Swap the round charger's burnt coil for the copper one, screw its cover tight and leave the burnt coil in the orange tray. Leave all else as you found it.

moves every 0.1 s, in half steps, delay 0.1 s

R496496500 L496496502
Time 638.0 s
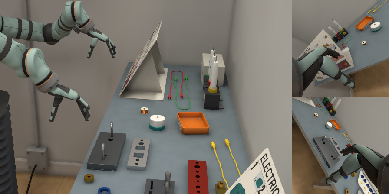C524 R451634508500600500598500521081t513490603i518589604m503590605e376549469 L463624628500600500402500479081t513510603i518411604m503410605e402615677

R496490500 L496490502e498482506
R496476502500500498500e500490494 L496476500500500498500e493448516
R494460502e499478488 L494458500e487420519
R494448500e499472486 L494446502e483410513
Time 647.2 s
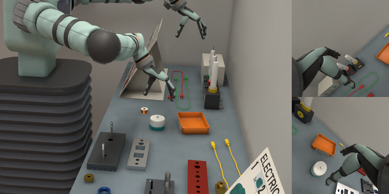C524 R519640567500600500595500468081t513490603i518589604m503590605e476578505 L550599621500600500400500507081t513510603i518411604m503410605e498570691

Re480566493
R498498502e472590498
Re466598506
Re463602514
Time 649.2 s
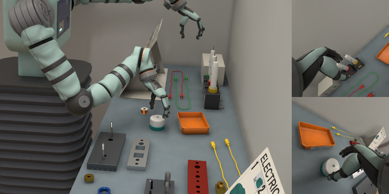C524 R520656571500600500550501414068t513499605i518580605m504580605e451638550 L550599621500600500400500507044t513489605i518432605m504432605e498570691

R496498500498546500500
R496496500498528500500
R498496498500514498500
R498498498500508498500
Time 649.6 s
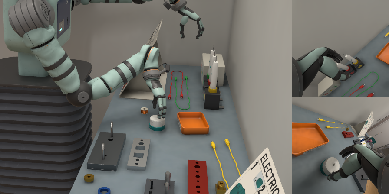C524 R519657571500600500528500404068t513499605i518580605m504580605e449638562 L550599622500600500400500507044t513489605i518432605m504432605e498570691

hold
hold
hold
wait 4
R498496498 L496494498
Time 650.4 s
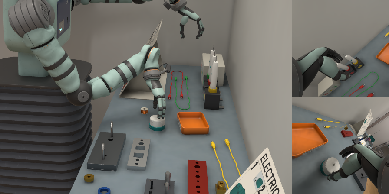C524 R519657571500600500526500404068t513499605i518580605m504580605e449637563 L550599622500600500400500507044t513489605i518432605m504432605e498570691

hold
L496496498
hold
hold
R500510498500510500500t500503500i500497500m500497500
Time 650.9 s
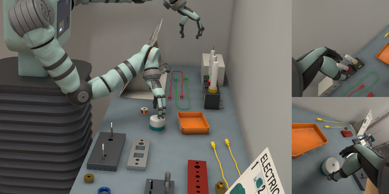C524 R519657571500600500526500404068t513499605i518580605m504580605e449637563 L550599621500600500400500507044t513489605i518432605m504432605e498570691

R500522498500520500500t500510501i500494501
R498526500500524500500t500502500i500499500m500498500e510494505
R498526500500522500500t500507500i500496500m500497500
R498520498500516500500t500518499i500488500m500493500
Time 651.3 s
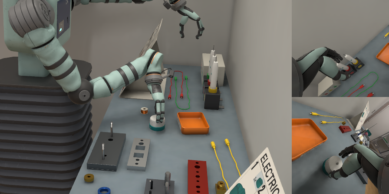C524 R520663571499600500510500401059t513505605i518576606m504577605e451637565 L550599621500600500400500507044t513489605i518432605m504432605e498570691

R498510498500510498500t500502500i500498500m500495500
R498502498t500496499m500495500
Ri500503499m500495500
Rt500503500i500499500m500499500
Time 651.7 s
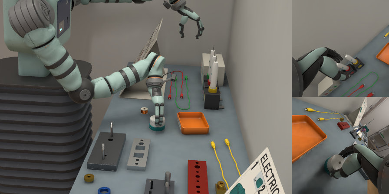C524 R520664570500600500506500400053t513506604i518573606m504571605e451636565 L550599621500600500400500507044t513489605i518432605m504432605e498570691

Rt501520498i500488499m500494499
Rt502535492i499478497m500490497
Rt503539489i499476496m500486497
Rt503537489
